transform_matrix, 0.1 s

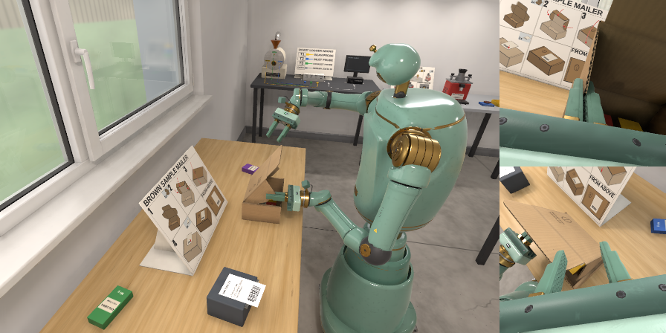R 504 -121 288, 44 58 -69, 85 -52 11, 47. L 493 84 124, 100 7 2, 7 -100 4, 3. Base. Camera 420 1069 785, 14 -87 -48, -99 -17 3
right matrix: 0.300 0.845 0.442 0.504 0.628 -0.524 0.575 -0.121 0.718 0.105 -0.688 0.288; gripper: 0.047
left matrix: -0.020 0.066 0.998 0.493 0.043 -0.997 0.067 0.084 0.999 0.045 0.017 0.124; gripper: 0.003
base: 0.000 0.000 0.000

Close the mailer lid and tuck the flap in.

right matrix: 0.267 0.909 0.320 0.511 0.715 -0.409 0.567 -0.076 0.646 0.077 -0.759 0.290; gripper: 0.061
left matrix: -0.012 0.068 0.998 0.494 0.045 -0.997 0.069 0.085 0.999 0.045 0.009 0.122; gripper: 0.006
